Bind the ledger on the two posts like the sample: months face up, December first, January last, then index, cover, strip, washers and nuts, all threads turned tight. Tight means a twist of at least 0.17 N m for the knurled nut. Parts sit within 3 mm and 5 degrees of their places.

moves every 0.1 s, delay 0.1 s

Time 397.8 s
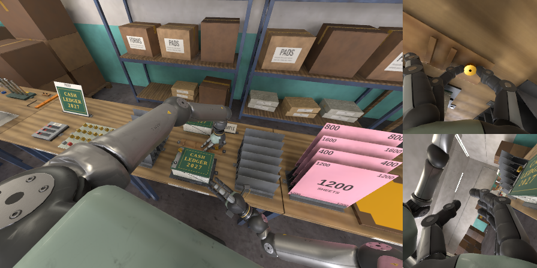C548 R513641304423459550489584553033t500473646i523509646m500523647r477523647e609612242 L524684381500600500598500520019t500520644i523406636m500483646r477402633e477571338

Li500503502r500506505
Li500503502r500507504
Li500506503
Li500505503r500505503
Lr500507504
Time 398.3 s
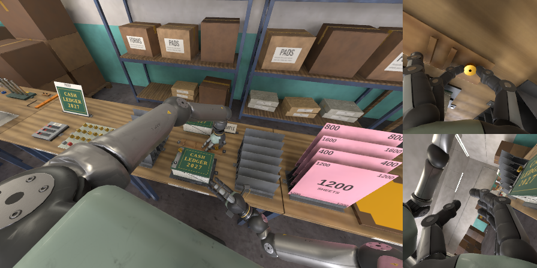C548 R513641304423459550489584553033t500473646i523509646m500523647r477523647e609612242 L524684381500600500598500520019t500520644i523413641m500483646r477412640e477571338

L499496499i500505502r500507504
L498491499
L496480500
L493468501i500505502r500503501
L490457502
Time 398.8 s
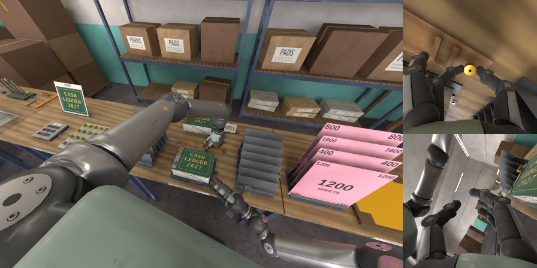C548 R513641304423459550489584553033t500473646i523509646m500523647r477523647e609612242 L523679381500600500598500520019t500520644i523419643m500483646r477419644e475568339

L487452501
L481456496
L475466489
L467478481
L460490473e452487503
